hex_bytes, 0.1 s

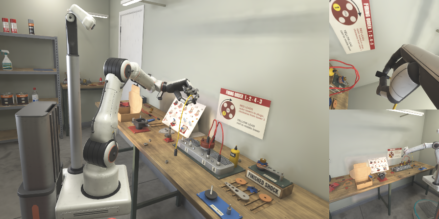R 205 283 1233, 66 48 -58, 74 -54 40, 2, tips 26 50 154, 26 81 156, 9 64 88, -15 61 79, -32 60 72. Base. Camera 681, 2 27 96, 100 -8 0

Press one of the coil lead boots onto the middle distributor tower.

81F7EC826800800800FFF800800800800800800800800800800800800800800800800800800
